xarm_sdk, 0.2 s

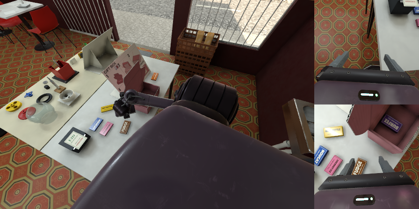R 447 -295 125, 29 -29 -91, -70 -72 1, 73. L 316 197 109, 57 -4 -82, -1 -100 3, 110. Base. Head -60 56. Camera 89 -61 793, 28 -48 -83, -87 -50 0
right.set_servo_cartesian([447.0, -295.4, 125.1, 179.5, -24.4, -43.9])
right.set_gripper_position(563)
left.set_servo_cartesian([316.2, 197.1, 109.5, 177.6, -35.0, 0.6])
left.set_gripper_position(850)
base.move(0.0, 0.0, 0.0)
head.move(-60.0, 56.2)

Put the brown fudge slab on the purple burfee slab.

right.set_servo_cartesian([448.6, -272.9, 122.6, 179.6, -23.4, -52.5])
left.set_servo_cartesian([316.0, 197.4, 109.4, 177.6, -35.0, 0.6])
